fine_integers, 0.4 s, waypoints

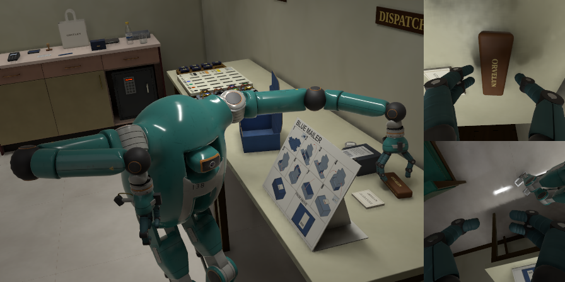R 303 -353 151, 0 1 -100, -69 73 1, 46, tips 0 -32 129, 12 31 131, -12 31 131. L 587 528 50, 16 -13 -98, 64 77 0, 72, tips 0 45 145, 12 -44 147, -12 -43 146. Base. Camera 1192 -868 879, -69 60 -41, 68 73 -9
30303,-35344,15076,-11613,29119,170,4588,0,-3185,12909,1151,3101,13083,-1152,3124,13079,58692,52807,5015,10011,27688,-1034,7172,0,4526,14524,1152,-4373,14669,-1151,-4339,14647,0,0,0

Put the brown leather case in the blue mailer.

30323,-35340,15128,-11609,29104,157,4622,0,-3178,12912,1152,3108,13108,-1151,3101,13018,58837,52909,2447,10111,27565,-1015,7144,0,4417,14591,1151,-4438,14651,-1151,-4376,14648,11,-8,-2
